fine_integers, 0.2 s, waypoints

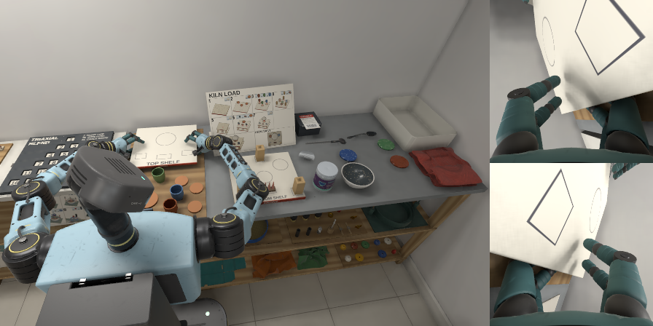R 721 -118 44, 61 65 -46, 28 36 89, 33, tips 18 -24 130, 19 25 131, -19 25 131, -19 -24 131. L 735 133 46, 61 -65 -46, -28 36 -89, 34, tips 18 27 131, 19 -23 131, -19 -23 131, -19 25 131. Base. Camera -286 -224 918, 69 -11 -72, -13 -99 2
72054,-11800,4408,8275,22383,13433,3252,1818,-2392,13040,1857,2480,13066,-1857,2458,13065,-1857,-2415,13124,73519,13314,4609,-8232,22338,-13408,3381,1845,2680,13125,1857,-2321,13057,-1857,-2311,13058,-1857,2466,13135,0,0,0

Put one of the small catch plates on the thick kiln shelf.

67997,-12696,4738,8281,22455,13362,3201,1918,-2413,13136,1857,2436,13115,-1857,2532,13091,-1857,-2440,13118,71663,16652,4828,-8263,22434,-13260,3132,1846,2437,13122,1857,-2415,13045,-1857,-2325,13041,-1857,2419,13123,9,76,1
